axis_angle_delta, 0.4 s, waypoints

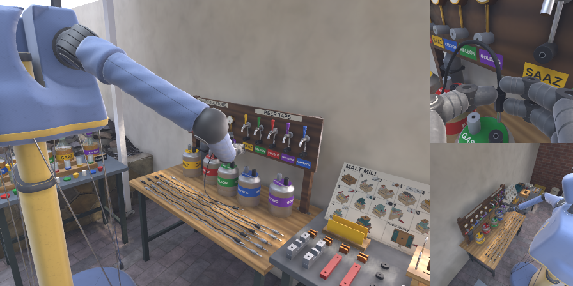R 870 -237 319, 73 65 -21, 66 -75 -2, 4, tips 0 -17 160, 15 7 161, -15 13 161. Base. Camera -210 -1355 845, 61 73 -31, 77 -63 2

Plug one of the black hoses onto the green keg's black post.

position: -0.3 0.2 -3.5; rotation: 0.55 -0.74 -0.39 1.3; gripper: 0.0; thumb: 0.0 2.0 -1.3; index: 0.0 -1.6 -1.0; middle: 0.0 -1.6 -1.0
base: 0.0 0.0 0.0
